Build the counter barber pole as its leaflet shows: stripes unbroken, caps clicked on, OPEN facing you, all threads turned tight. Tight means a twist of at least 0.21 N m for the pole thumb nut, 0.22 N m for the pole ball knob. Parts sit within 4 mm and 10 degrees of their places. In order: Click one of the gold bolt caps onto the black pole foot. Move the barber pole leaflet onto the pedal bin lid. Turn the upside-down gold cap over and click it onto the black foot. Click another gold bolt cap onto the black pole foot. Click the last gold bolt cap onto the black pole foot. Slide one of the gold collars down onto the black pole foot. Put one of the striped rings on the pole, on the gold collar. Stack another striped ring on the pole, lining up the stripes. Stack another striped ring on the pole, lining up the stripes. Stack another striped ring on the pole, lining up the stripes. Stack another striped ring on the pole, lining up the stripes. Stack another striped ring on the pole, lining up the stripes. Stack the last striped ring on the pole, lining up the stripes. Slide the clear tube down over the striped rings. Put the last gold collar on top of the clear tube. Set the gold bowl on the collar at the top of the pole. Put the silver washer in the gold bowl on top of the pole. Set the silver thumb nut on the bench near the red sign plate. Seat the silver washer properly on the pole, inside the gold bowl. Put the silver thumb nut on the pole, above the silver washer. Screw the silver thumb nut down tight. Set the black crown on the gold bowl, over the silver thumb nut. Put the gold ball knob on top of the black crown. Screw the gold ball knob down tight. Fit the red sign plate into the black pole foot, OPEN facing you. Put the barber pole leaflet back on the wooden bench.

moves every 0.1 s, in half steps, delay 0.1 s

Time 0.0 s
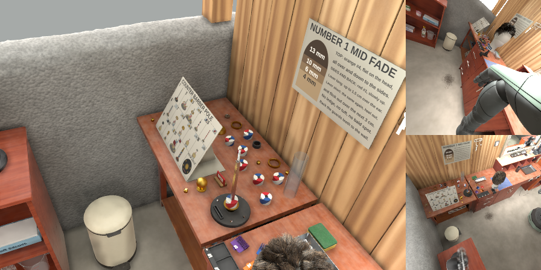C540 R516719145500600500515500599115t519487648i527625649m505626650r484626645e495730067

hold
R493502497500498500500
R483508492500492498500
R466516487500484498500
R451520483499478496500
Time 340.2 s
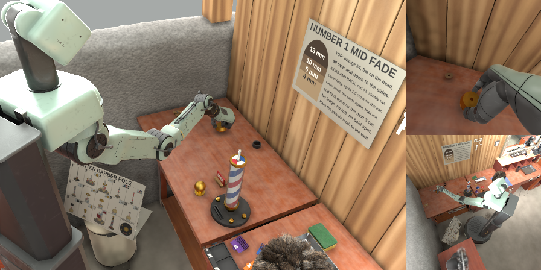C540 R538760576494595531598500521027t520524648i520587650m508553579r487550570e469706473

Rm500500497r500501498
hold
hold
R500494500
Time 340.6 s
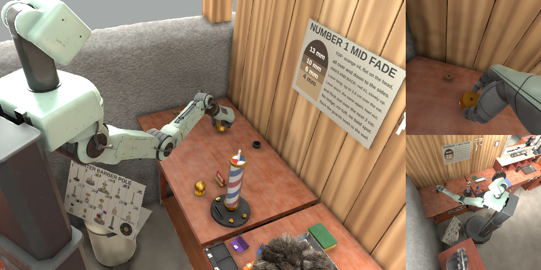C540 R538759576494595531598500521027t520524649i520587650m508554576r487551568e469706473

R500482500e500484500
R500470500e500468500
R500460500e500458500
R499452499e500458500
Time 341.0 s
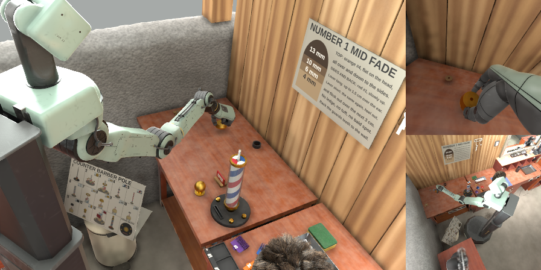C540 R538755576494595531598500521027t520524649i520587650m508554576r487551568e469703473

R499446499e500458500
R500450500e500458500
R500456500e501458501
R500458500e500458500
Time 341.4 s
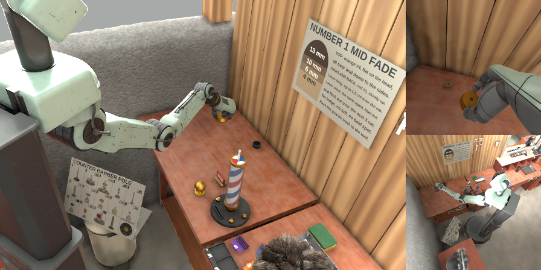C540 R538743576494595531598500521027t520524649i520587650m508554576r487551568e469691473

R500458500e500458500
R500458500e500458500
R500458500e500458500
R500458500e500458500
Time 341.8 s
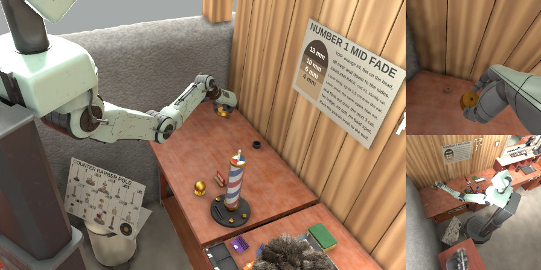C540 R538734576494595531598500521027t520524649i520587650m508554576r487551568e469682473

R500460500e500458500
R500458500e500458500
R501458499e500458500
R500458497e500458500
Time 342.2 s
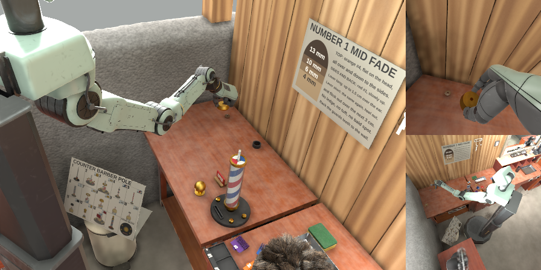C540 R538725576494595531598500521027t520524649i520587650m508554576r487551568e469673473

R499456499e500458500
R500460500e500458500
R500470500e501458501
R500480500e500470500
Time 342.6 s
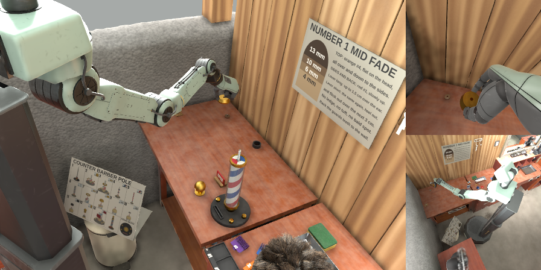C540 R538716576494595531598500521027t520524649i520587650m508554576r487551568e469663473

hold
hold
hold
hold
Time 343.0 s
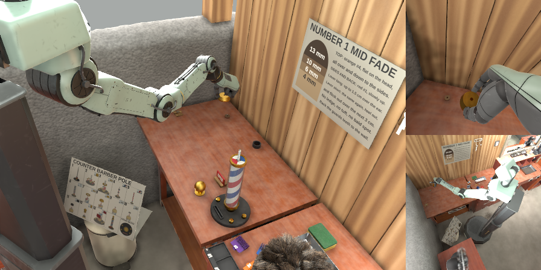C540 R538715576494595531598500521027t520524649i520587650m508554576r487551568e469662473

R500498497
R502492485
R503488468
R506480445500502500500
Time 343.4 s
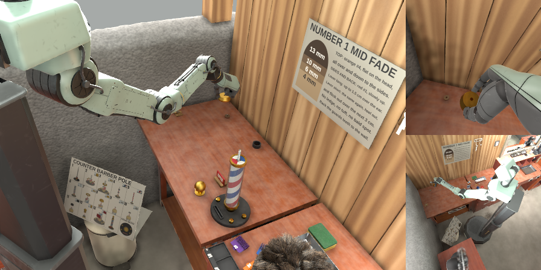C540 R538713572494595531598500521027t520524649i520587650m508554576r487551568e468665470

R508474427
R510470414499502501500
R512468404499502501500
R512464396499502501500
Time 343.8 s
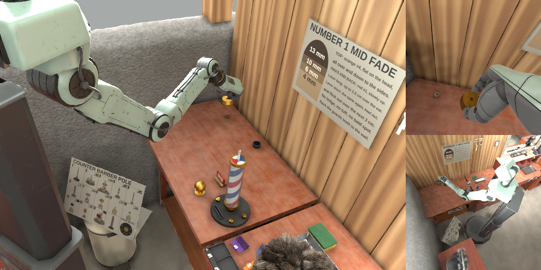C540 R540708557495595531598500519027t520524649i520587650m508553576r487551568e467673462

R513462384499502501500
R513460376499502501500
R513458373499502501500
R513458373499502501500
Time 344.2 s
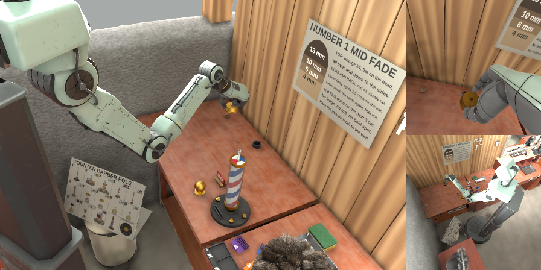C540 R543699531495595531599499517027t520524649i520587650m508553576r487551568e465683447

R513460376499502501500
R510462376499502501500
R509462374499502501500
R507460373499502501500
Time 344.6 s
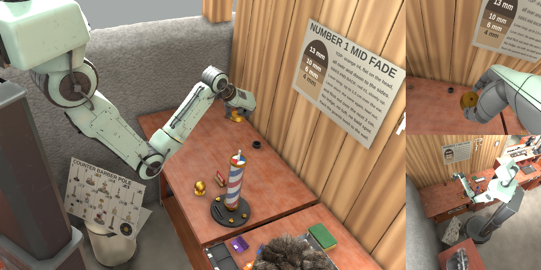C540 R545691503496595531599499515027t520524649i520587650m508553576r487551568e464688434

R507458373
R503458374
R499456375
R492454379
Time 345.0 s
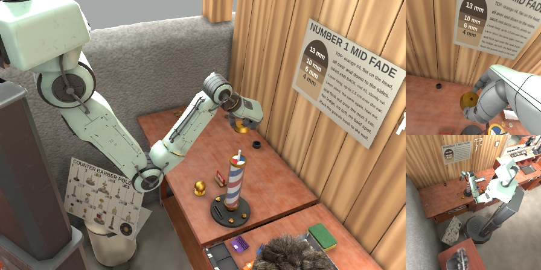C540 R546680472496595532599499514027t520524649i520587650m508553576r487551568e465691421

R484452386497496503500
R482470407
R487500436497498500500
R493522466499498501500
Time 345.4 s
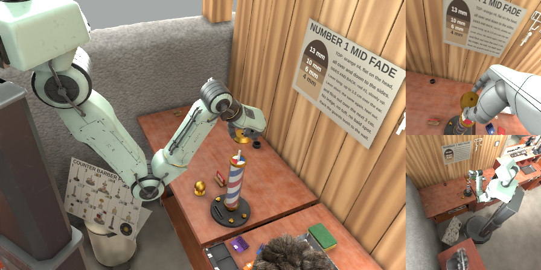C540 R542675451496595531599499516027t520524649i520587650m508553576r487551568e466692414

R498528489499498501500
R500520500
R500508500
hold
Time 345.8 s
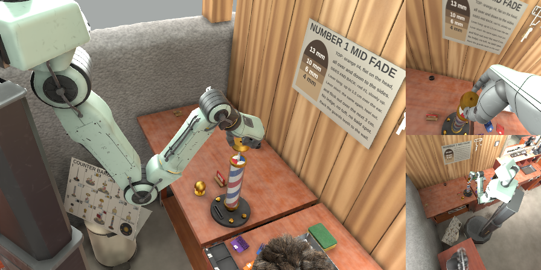C540 R542679450495595530599500517027t520524649i520587650m508553576r487551568e463693412

hold
R500500500
R500508500
R500516500
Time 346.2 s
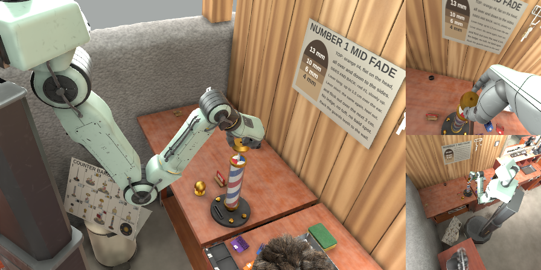C540 R542679450495595530599500517027t520524649i520587650m508553576r487551568e463693412

R500516500
R500512500
R500508500
R500502500
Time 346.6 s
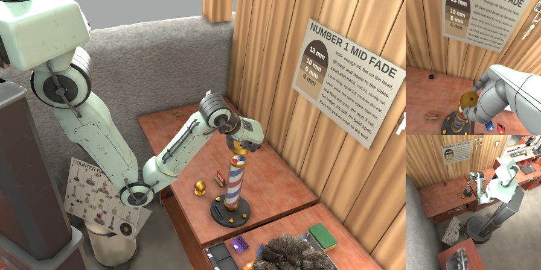C540 R542683450495595530599500517027t520524649i520587650m508553576r487551568e460694412

hold
hold
R500510500
R500522500
R500530500
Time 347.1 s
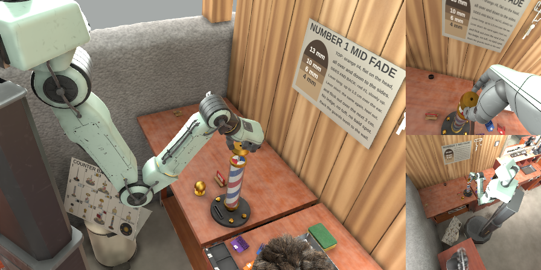C540 R542685450495595530599500517027t520524649i520587650m508553576r487551568e458695411

R500532500
R499532499t502513498i501487497
R500528500
R500522500
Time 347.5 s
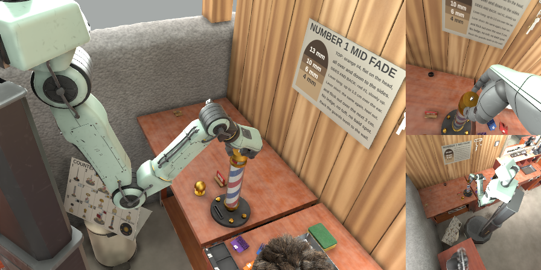C540 R542691450495595530599500517027t520524649i520587650m508553576r487551568e454696410

R500516500
hold
hold
hold
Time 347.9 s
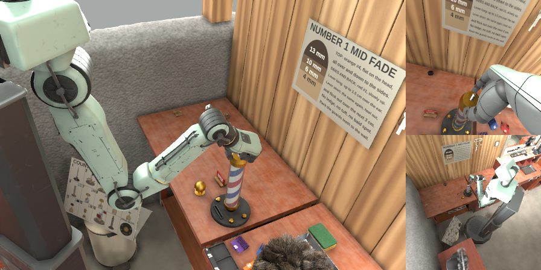C540 R542694450495595530599500517027t520524649i520586650m508553576r487551568e451697410

R499500501t501510498i501490498
Rt500503500i500497500
R500500500501500501500t500499500i500501500
hold
Rt500499500i500501500
hold
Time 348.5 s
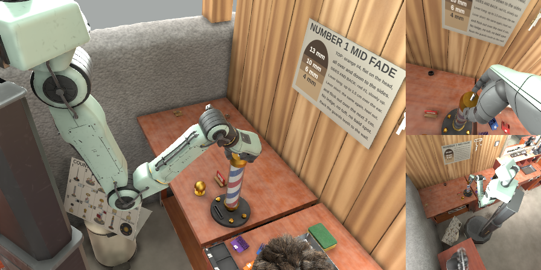C540 R542694450495595531599500517029t520522649i519588650m508553576r487551568e451697410

Rt500497500i500503500
Rt500493500i500508500m500499504r500499503
Rt500491500i501512500m500499508r500498507
Ri500508500m500498509r500497508
Rt499497500m500500507r500499507
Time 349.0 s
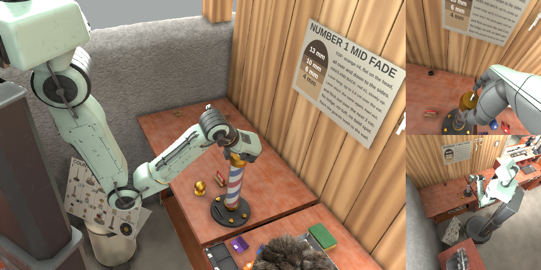C540 R542694450495595531599500517042t520514649i520598650m508552582r487549573e451697410

Rm500501505r500500505
R499498501r500500503
R497494508m500500502
R496486520
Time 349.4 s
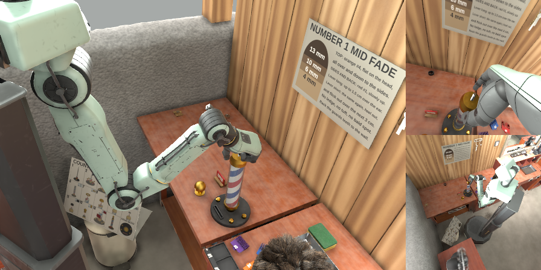C540 R542694451495595531599500517044t519512649i519599650m508553589r487548579e452696410

R493476534m500500501
R491470544
R493468545
R493470542
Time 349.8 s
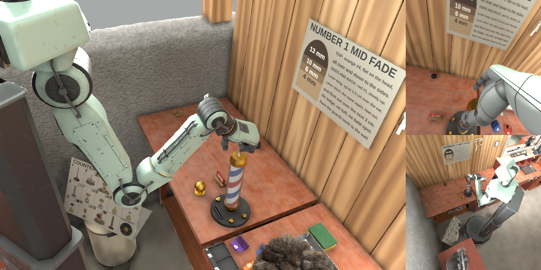C540 R540689458495595531599500517044t519512649i519599650m508553589r487548579e454696412

R496476531
R496486520
hold
R500498503
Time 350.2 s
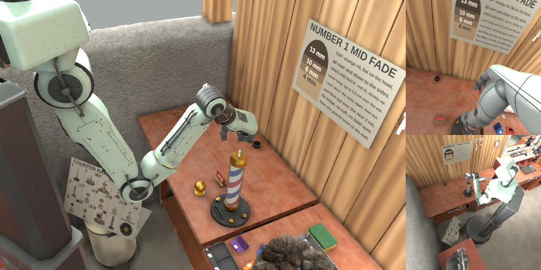C540 R539685464495595530599500517044t519512649i519599650m508553589r487548579e458694416

hold
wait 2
Rt500497500i500504500
Rt500490501i500512501
Rt500481500i500520500
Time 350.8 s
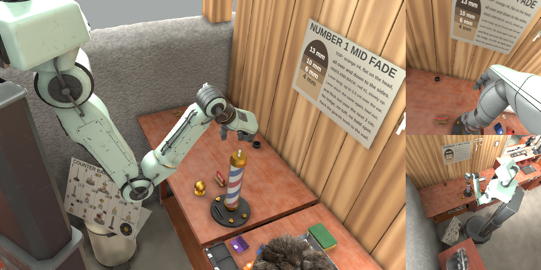C540 R539684464495595531599500517051t519508649i519605651m508553589r487548579e459694416

Rt501481499i501519498
Rt501485498i501512498
Ri500504499
Rt500497499
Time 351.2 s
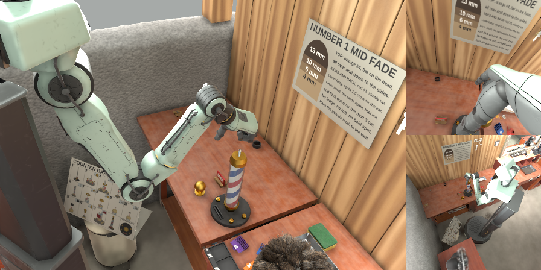C540 R539684464495595531599500517081t520488648i520624649m508553589r487548579e459694416

hold
hold
R494500514t500508501i500492501
R486502532500498500500t500512501i500489501
R477502552499496499500t500513501i500488501
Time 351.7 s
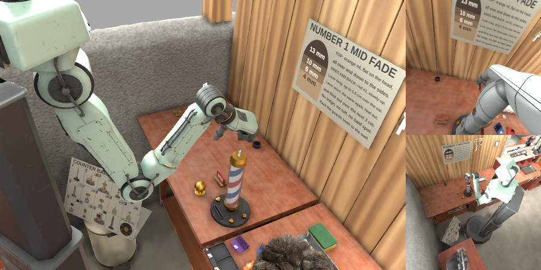C540 R539684465494595531599500517079t520489648i519622649m508553589r487548579e458694417

R471502571500496500500t499511500i500490500
R461504593500494500500t499510500i500490500
R455506607500492500500t500509499i500489496
R452504616500492500500t500510494i500489491
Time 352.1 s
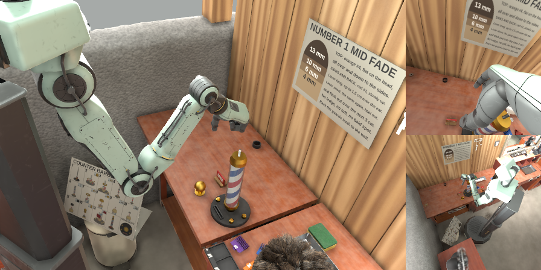C540 R532685481494595530598500520055t519505649i520606650m508553589r487548579e457694422

R450504620501492499500t501511486i501490486
R450504620503492500500t502510483i502492485
R451504620501492501500t502506487i502492490
R451504620503492500500t501506494i501491496
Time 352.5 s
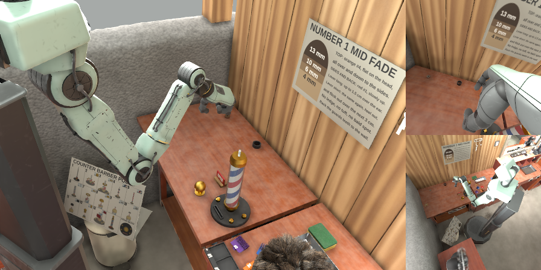C540 R520687510492595529596500527031t521521633i521590632m508553589r487548579e455691436

R451506620501492499500t500508497i501491499
R451506620500492500500t500510499i500495500
R451504620503492500500t500498501i500499500
R451504620503492500500t501500499i501496499m500500498r500500499
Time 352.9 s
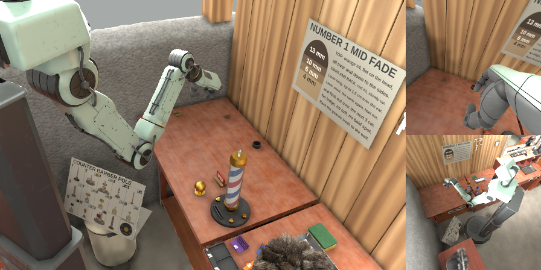C540 R509688537490595528594500533017t522530629i523581630m508553589r487548579e453686449

R450504620503492500500t500499500i500499500m500500501r500500501
R450504620501492499500t500504499i500499500m500500501r500500501
R450504620501492499500t500504500m500500501
R452504619503494500500t500501499i500498499m500500499r500500499
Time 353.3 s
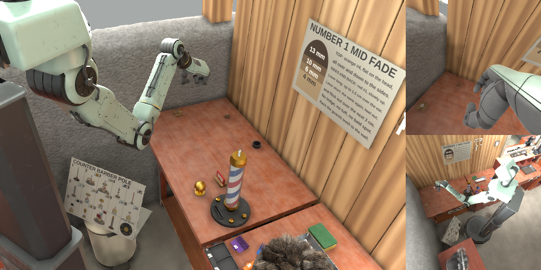C540 R499689560488595527593500538017t522529629i523579630m508552590r487548580e452680461

R453504617503494500500t501503499i501495499m500500497r500500497
R456504612503492500500t500502500i500501500m499500500r499500500
R461502602503492500500t500501501m500500501r500500501
R466502587i499503501
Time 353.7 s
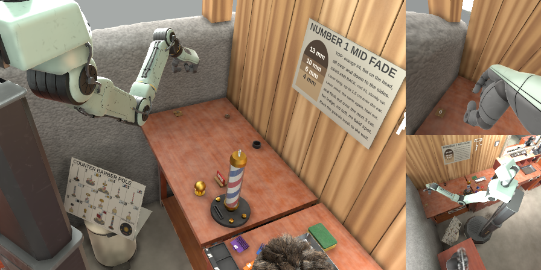C540 R487690589486595527590501544013t523533628i524578630m508552588r486548579e448664480

R472502573503496500500
R480502552
R489500532503498500500
R498500515
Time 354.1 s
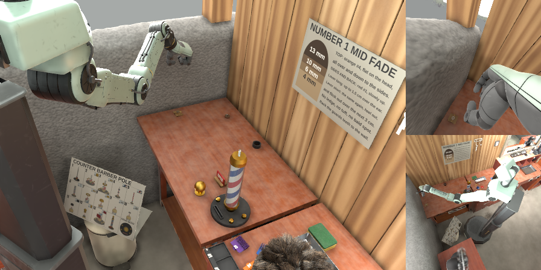C540 R481691603485595526589501546014t522533629i523580631m508552589r487548579e447655487

R503498503501500499500
hold
R501500499
hold
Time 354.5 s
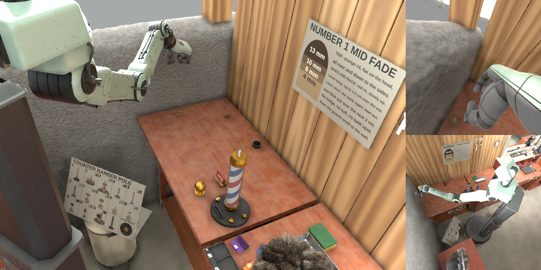C540 R480691605486595527588500547014t522533629i523580631m508552589r487548579e446654488

hold
hold
R501500501
R501500501
hold
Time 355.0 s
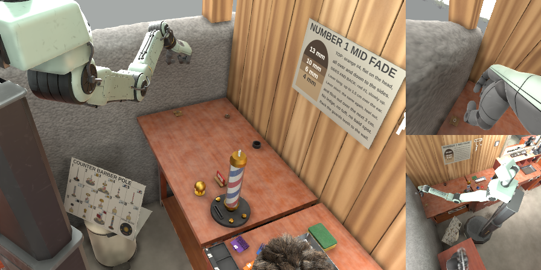C540 R481691605486595527588500547014t522533629i523580631m508552589r487548579e447653488

hold
R500500500
R501506499e500506500
R501514499e500516500
R500524500e500524500
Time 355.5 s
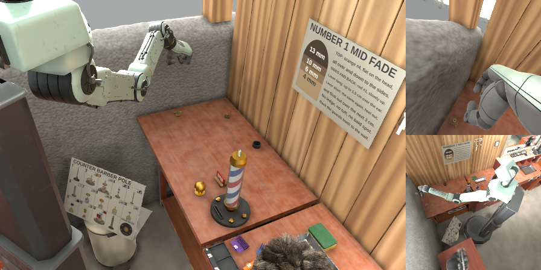C540 R481693605486595527588500547014t522533629i523580631m508552589r487548579e447655488

R499530501e500532500
R500538500e500538500
R500546500e500542500
R500552500e500544497
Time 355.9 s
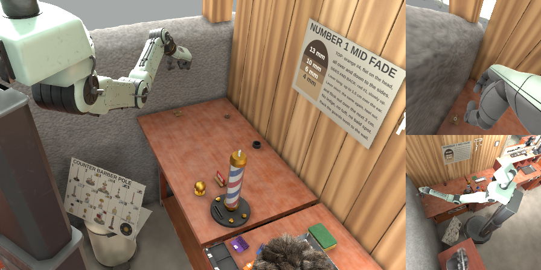C540 R481701605486595527588500547014t522533629i523580631m508552589r487548579e447663488

R500548500e499544499
R500542500e500542500
R500540500e500542500
R500542500e500542500
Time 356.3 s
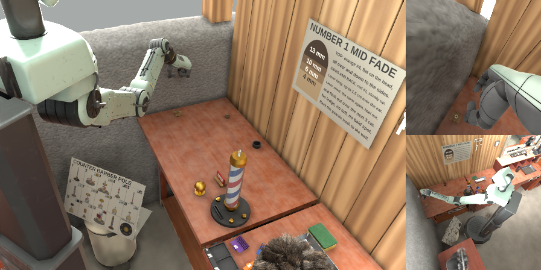C540 R481711605486595527588500547014t522533629i523580631m508552589r487548579e447673488

R500544500e500542500
R500540500e500542500
R500540500e500542500
R500542500e500542500
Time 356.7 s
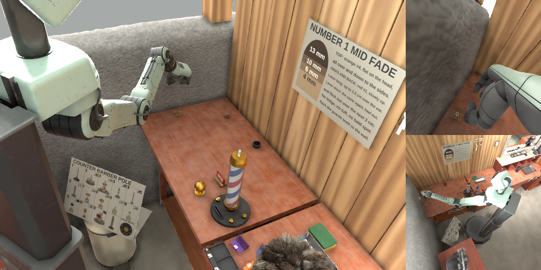C540 R481721605486595527588500547014t522533629i523580631m508552589r487548579e447682488

R501540499e500542500
R501542499e500542500
R500540500e500542500
R499542499e500542500
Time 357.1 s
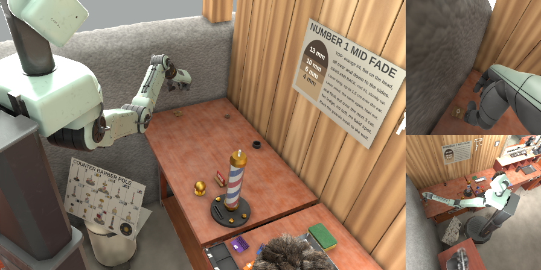C540 R481730605486595527588500547014t522533629i523580631m508552589r487548579e447691488

R500538500e500540500
R500540500e500540500
R500540500e500540500
R500542500e500540500
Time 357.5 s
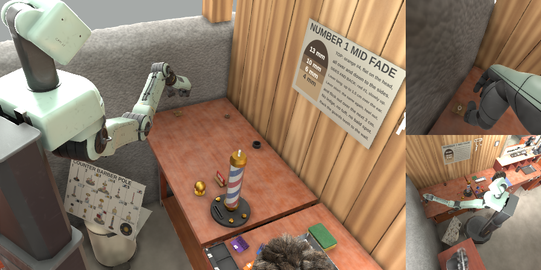C540 R481739605486595527588500547014t522533629i523580631m508552589r487548579e447700488

R500540500e500540500
R500538500e500540500
R500538500e500540500
R500540500e500540500
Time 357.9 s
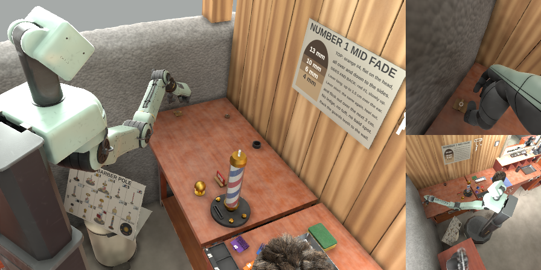C540 R481748605486595527588500547014t522533629i523580631m508552589r487548579e447709488

R500540500e500540500
R500540500e500542500
R500538500e500542500
R500534500e500542500
